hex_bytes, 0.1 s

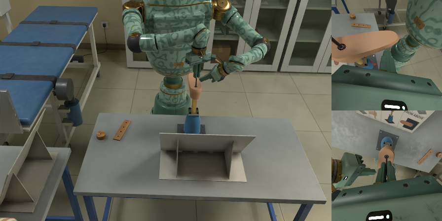R 159 757 1223, 0 100 0, -88 0 -47, 4. L 202 837 1313, -69 64 34, 44 1 90, 0. Base. Camera 1868, 1 62 78, 100 -1 0

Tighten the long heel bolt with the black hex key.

8077F5801807802AC2FFF800800800800800800FFB800800800
